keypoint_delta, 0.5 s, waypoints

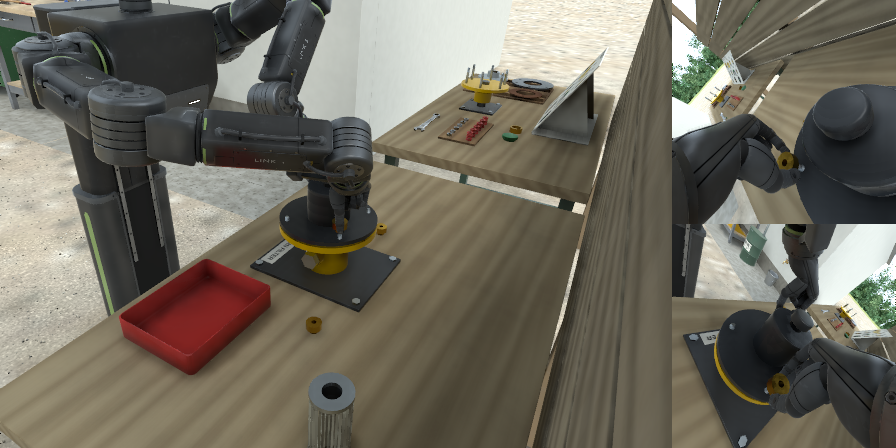R 24 421 713, -1 100 1, 12 0 99, 11, tips 11 23 104, 13 56 105, 6 37 53, -8 36 47, -18 35 42. L -16 421 872, 0 100 0, -81 0 -58, 11, tips 13 -23 104, 14 -56 105, 6 -37 53, -9 -36 47, -18 -35 43. Base. Camera 572, 2 51 86, 100 -4 0

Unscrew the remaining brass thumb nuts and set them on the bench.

R499492452493501515509501486t504515496i501486496m500500500r500499501l500500500 L547490530505501515494501484t502485496i501515496m500500500r500501500l500500500 B500500500
